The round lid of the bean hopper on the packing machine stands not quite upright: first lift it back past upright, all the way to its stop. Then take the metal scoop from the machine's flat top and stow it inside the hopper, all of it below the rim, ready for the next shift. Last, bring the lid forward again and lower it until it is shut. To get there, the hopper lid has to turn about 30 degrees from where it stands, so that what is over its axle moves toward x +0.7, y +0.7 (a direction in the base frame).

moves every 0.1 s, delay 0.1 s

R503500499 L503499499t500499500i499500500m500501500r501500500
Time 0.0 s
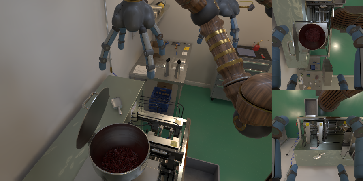C537 R598587479500600500411500455195t500390679i609500679m500609679r391500679e687561513 L496571393500600500589500545195t500610679i610500679m500390679r390500679e570549448

R507500502 L503499499t500494500i494500500m500506500r506500500
R514501507 Lt500488500i488500500m500512500r512500500
R523502514 L501502500499500503500t500489500i488500500m500512500r512500500
R532503521e524511510 L499505502498500506500t500492500i489500500m500511500r511500500
R537503525e529511510 L495509505497500510500t500495500i489500500m500511500r511500500
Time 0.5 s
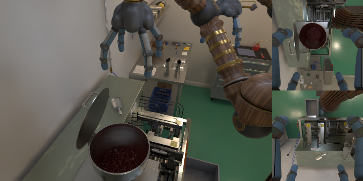C537 R604587483500600500411500455195t500390679i609500679m500609679r391500679e692563515 L495572393498600499589503545174t500597679i597500679m500403679r403500679e570550449

R539503527e530511509 L491514507496500515500t500495500i489500500m500511500r511500500
R538504526e532509507 L487518508496500518500t500494500i489500500m500511500r511500500
R537504525e533507504 L484520508495500518500t500492500i489500500m500511500r511500500
R536503524e533505501 L481522508494500518500t500492500i489500500m500511500r511500500
R536503524e534504499 L479526508495500519500t500491500i488500500m500512500r512500500
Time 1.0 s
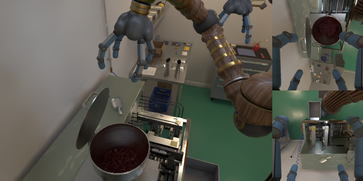C537 R626590500500600500411499455195t500390679i609500679m500609679r391500679e717568519 L485583398466594490583534543144t500586679i578500679m500422679r422500679e578567462

R536503523e533504498 L476528509495500518500t500491500i488500500m500512500r512500500
R535503522e531505498 L474531511495500517500t500491500i488500500m500512500r512500500
R530503519e524505498 L476528511497500513500t500491500i488500500m500512500r512500500
R523502515e515504498 L482521508498500507500t500491500i488500500m500512500r512500500
R514501508e506502499 L490513504499500503500t500489500i488500500m500512500r512500500
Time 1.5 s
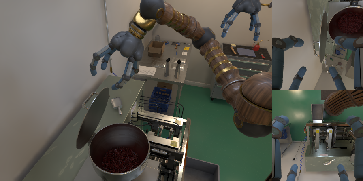C537 R642591512500600500411500454195t500390679i609500679m500609679r391500679e735569517 L471597403444582484572557540112t500571679i560500679m500440679r440500679e581588471

L497505500t500488500i487500500m500513500r513500500
Lt500488500i487500500m500513500r513500500
Lt500487500i487500500m500513500r513500500
R503500499 Lt500487500i489500500m500511500r511500500
Lt500487500i494500500m500506500r506500500
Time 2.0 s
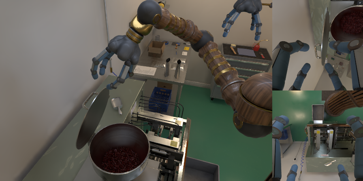C537 R642591512500600500411500455195t500390679i609500679m500609679r391500679e736569517 L469598403444581484571558540076t500553679i543500679m500457679r457500679e581590471

Lt500487500i496500500m500504500r504500500
R505500500 L505498501t500496499i493500498m500507498r507500498
R506500500 L505498500t500498500i499500500m500501500r501500500
Lt500497500
hold
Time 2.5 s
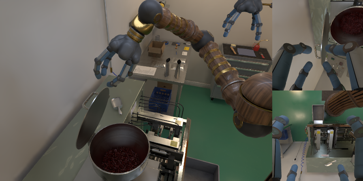C537 R644592513500600500411500455195t500390679i609500679m500609679r391500679e737569517 L470598404444581484571558540057t500541679i536500679m500464679r464500679e582590471

Li501500500m500499500r499500500
hold
L501502498
L498508497
L494516494500500501500
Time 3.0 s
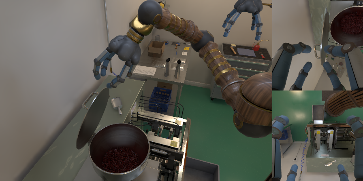C537 R644592513500600500411500455195t500390679i609500679m500609679r391500679e737569517 L469599403444581484571558540055t500538679i537500679m500463679r463500679e581590471

L490524491
L485525492e488513500
L478518497500501499500
R502500498 L472508503499502498500
L469499508498503496500
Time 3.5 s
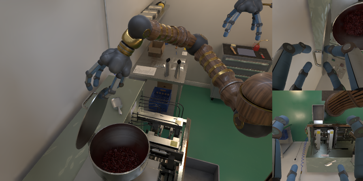C537 R644592513500600500411500455195t500390679i609500679m500609679r391500679e737569517 L460610401444581484572557539055t500538679i537500679m500463679r463500679e575594471

L468495510498504495500
L468495511498504495500
L469497511498504495500e473494488
L470499511499504496500e475494488
L474500509499504497500
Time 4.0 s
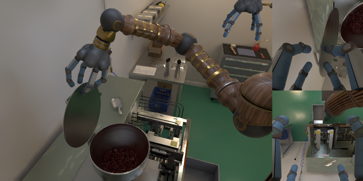C537 R643592513500600500411500455195t500390679i609500679m500609679r391500679e737570517 L441609407452586483580550532055t500538679i537500679m500463679r462501679e560591465

L481500506500503497500r501499500
L487500504500502498500
L491501503
L493502503500501500500
L494501503500501499500
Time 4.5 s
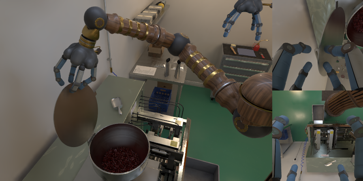C537 R643592513500600500411500455195t500390679i609500679m500609679r391500679e737570517 L431611411456588484584547528055t500538679i537500679m500463679r463500679e550589460

L496500502
L497500501
hold
Lt500498499r503496499
hold
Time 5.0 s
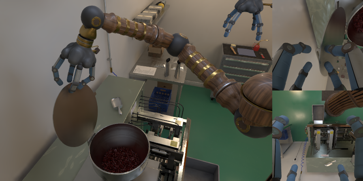C537 R644592513500600500411500455195t500390679i609500679m500609679r391500679e737570517 L429610411457589484585545528057t500539680i537500679m500463679r461503679e548589458

L499497502t500497499r504495499
L501488504r504494499
L504478510t500496499r505494498e503490499
L508471517501499501500t500496499r506494498e506487499
L514475527501498500500e508492502
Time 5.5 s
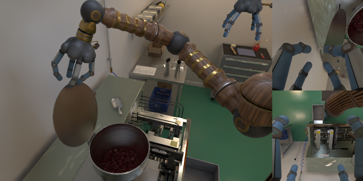C537 R643592513500600500411500455195t500390679i609500679m500609679r391500679e737570517 L430604415457589484584545528054t500536679i537500679m500463679r461499679e549586458

L519489538501495498500t500501500r501500500e511502506
L522500546502493497500r498503501
L521506548502493497500
L520507547502494497500
L519507546502493497500r499501500e509508506
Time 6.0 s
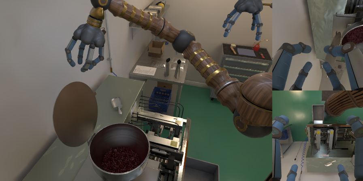C537 R644592513500600500411500455195t500390679i609500679m500609679r391500679e737570517 L439602438463591482583541538054t500537679i537500679m500463679r464499679e556586462

L519508546502493497500e505504504
L520511545502493496500e504506503
L520515544502493496500e501507502
L519520542503493496500
L519526540503492496500
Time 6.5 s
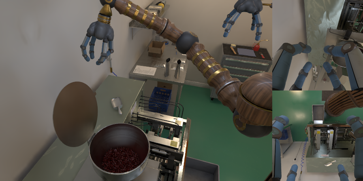C537 R644592513500600500411500455195t500390679i609500679m500609679r391500679e737569517 L448609463471594480579535551054t500537679i537500679m500463679r463500679e562589465

L517531537503492497500
L515537532502492497500
L513541526503493496500e496517502
L512544520503493496500e495517502
L511546516503493497500e496520502
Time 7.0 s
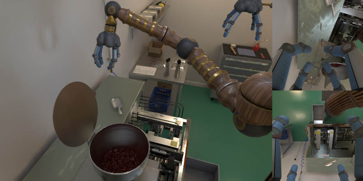C537 R643592513500600500411500455195t500390679i609500679m500609679r391500679e737569517 L456632483482596480571526565054t500537679i537500679m500463679r463500679e564600469

L510548514502493497500e493522501
L510547513502493497500e492523500
L509548512502494497500e493524499
L509549512502494497500e492524498
Re494501503 L509548513502493497500e490521497
